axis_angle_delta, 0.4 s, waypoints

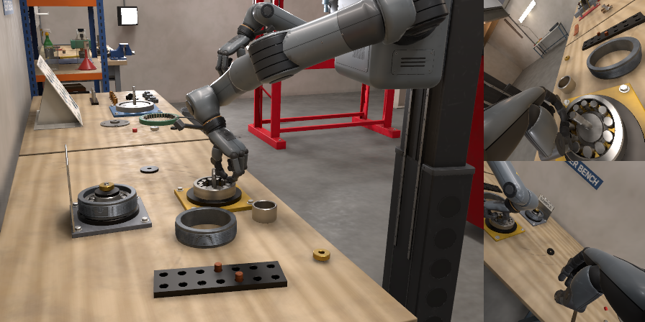R 356 -467 267, 0 -1 -100, 95 33 0, 17, tips 17 30 124, 25 63 125, 6 63 125, -13 40 67. L 419 -54 52, -4 -1 -100, 66 -75 -2, 1, tips 17 -31 108, 25 -54 109, 6 -44 68, -13 -42 61. Camera 574 1158 492, -15 -94 -30, -99 15 0

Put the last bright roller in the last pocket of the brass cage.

right position: 0.0 0.0 0.0; gripper: 1.7; thumb: 0.1 0.0 0.0; index: 0.0 0.0 0.0; ring: 0.0 0.0 0.0
left position: 0.0 0.0 0.0; gripper: 0.4; thumb: 0.0 0.2 0.0; index: 0.0 -0.2 0.0; middle: 0.0 0.0 0.0; ring: 0.0 0.0 0.0
